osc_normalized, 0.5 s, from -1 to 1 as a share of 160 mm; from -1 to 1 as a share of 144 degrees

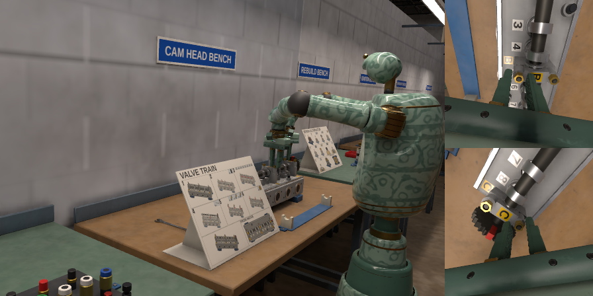R 479 -131 193, 0 0 -100, 82 58 0, 22. L 480 76 194, 0 0 -100, 91 -41 0, 22. Base. Camera 119 1770 534, 33 -93 -16, -94 -35 6

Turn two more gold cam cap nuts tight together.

[-0.003, -0.003, -0.002, -0.003, 0.000, 0.181, 0.99, 0.000, 0.000, 0.000, 0.000, -0.001, 0.179, 0.99, 0.000, 0.000, 0.000]
